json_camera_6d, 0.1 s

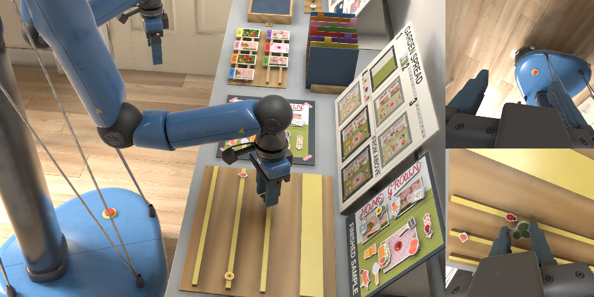R 98 100 1238, 0 75 66, 39 61 -69, 32. L -205 -294 1696, 0 74 67, 23 65 -72, 94. Base. Camera 953, 0 -74 -67
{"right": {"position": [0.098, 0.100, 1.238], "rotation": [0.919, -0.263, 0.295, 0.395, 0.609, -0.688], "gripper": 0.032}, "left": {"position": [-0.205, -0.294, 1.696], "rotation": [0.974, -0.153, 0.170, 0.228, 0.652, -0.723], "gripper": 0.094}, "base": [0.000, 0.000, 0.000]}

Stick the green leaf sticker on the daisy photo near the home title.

{"right": {"position": [0.098, 0.065, 1.275], "rotation": [0.919, -0.265, 0.293, 0.395, 0.612, -0.685], "gripper": 0.024}, "left": {"position": [-0.204, -0.294, 1.696], "rotation": [0.974, -0.153, 0.170, 0.228, 0.652, -0.723], "gripper": 0.094}, "base": [0.000, 0.000, 0.000]}
